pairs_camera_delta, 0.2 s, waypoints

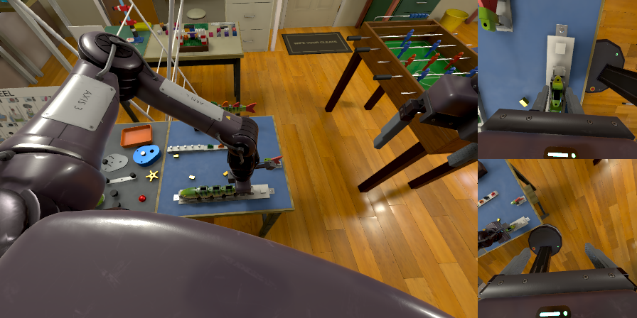R 309 -16 326, 0 52 86, 95 26 -16, 110. L 12 104 686, 1 52 86, 6 85 -52, 33. Base. Head 18 59. Camera 1500, 0 -51 -86

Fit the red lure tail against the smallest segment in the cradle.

R: position x=+0 y=+0 z=+0 rotation rx=+0.1 ry=+0.0 rz=+0.0 | L: position x=+1 y=-14 z=-19 rotation rx=+0.1 ry=+0.0 rz=-0.1 | base forward=+0 left=+0 turn_left=+0.0
